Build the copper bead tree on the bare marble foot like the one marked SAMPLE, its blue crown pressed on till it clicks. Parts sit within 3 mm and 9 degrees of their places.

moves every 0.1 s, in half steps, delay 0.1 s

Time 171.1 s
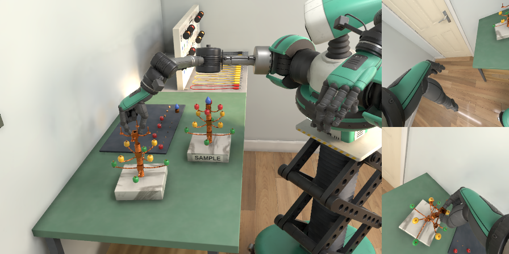C528 R449626486497600495400497493006t515531624i516560625m507545562r490542556l478541551e511599566 L572588418501600500587499550096t515512623i521394624m504394625r487393622l472396602e647596399

R500508500
hold
hold
hold
R502508499498502499500
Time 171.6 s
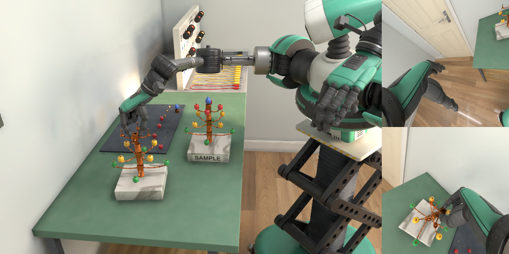C528 R449627486497600495400497493006t515531624i516560625m507545562r490543556l478541551e511600566 L572588418501600500587499550096t515512623i521394624m504394625r487393622l472396602e647596399

R502518499
R500520500498502499500
R500516500
hold
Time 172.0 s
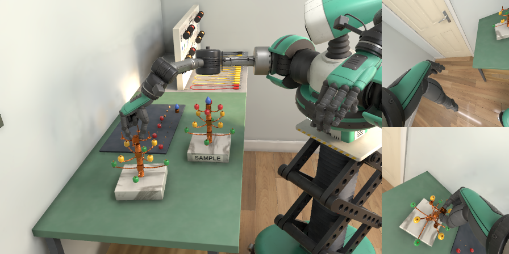C528 R449631486498600494400497494006t515531624i516560625m507545562r490543556l478541551e511601567 L572588418501600500587499550096t515512623i521394624m504394625r487393622l472396602e647596399

R502502499
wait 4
Rt501508498i501493498
R500500500t500499500i500499500
Ri500501500
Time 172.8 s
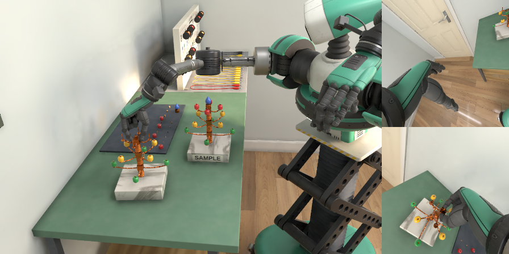C528 R449632486498600493400497494006t515531624i516560625m507545562r490543556l478541551e511601567 L572588418501600500587499550096t515512623i521394624m504394625r487393622l472396602e647596399

R500498500t500499500i500501500
R502480501t501499500i500502500
R502466508t501498500i500503500
R502472537498500501500t500497500i500504500m500500501r500500501
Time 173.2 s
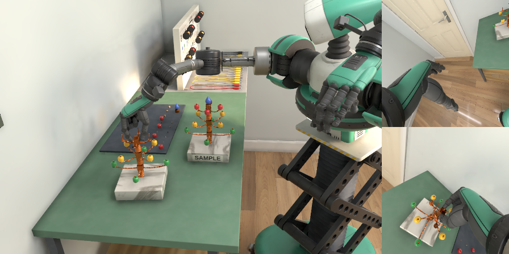C528 R449632486498600493400498494009t515529624i515562625m507545562r490543556l478541551e511601567 L572588418501600500587499550096t515512623i521394624m504394625r487393622l472396602e647596399

R503492568496500499500i500504500m500500502r500497503l500499504
R505518590494500500500m500498507r500498506l500499503
R505534596494502500500m500498508r500499504l501498506
R505542598493502498500m500499507r500500503l501499504
